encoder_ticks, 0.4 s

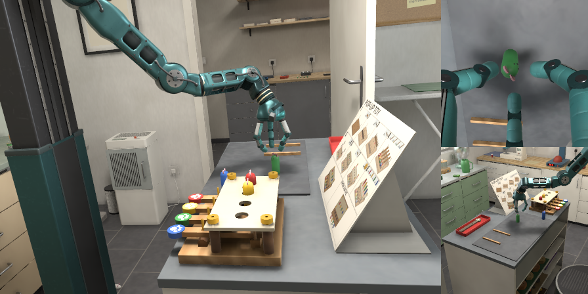R joints -32 33 57 -35 -69 -118, 550 224 110, 0 0 -100, -92 40 0, 42, tips 0 -30 153, 26 15 153, -26 15 152. Torso joints 827. Base. Camera 612 -959 466, -19 94 -28, 98 17 -10
1685,2426,2696,1654,1263,705,42,0,-30,153,26,15,153,-26,15,152,827,0,0,2048

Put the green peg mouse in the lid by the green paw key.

1675,2442,2662,1650,1283,719,43,0,-30,153,26,14,153,-25,15,152,827,0,0,2048
